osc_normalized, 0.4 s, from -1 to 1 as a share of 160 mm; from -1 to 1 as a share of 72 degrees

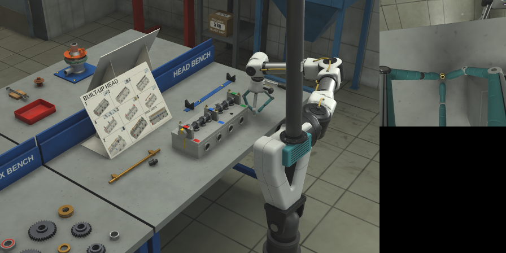R 555 -558 0, -1 0 -100, 51 86 -1, 18, tips 0 -15 168, 14 8 168, -14 7 167. Base. Camera -750 1268 1388, 58 -61 -54, -73 -69 -2

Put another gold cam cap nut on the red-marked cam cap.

[0.013, 0.004, -0.088, 0.002, -0.010, 0.016, 0.79, 0.000, 0.000, 0.000, 0.000, 0.000, 0.000, 0.000, 0.000, 0.000, 0.000, 0.000, 0.000]
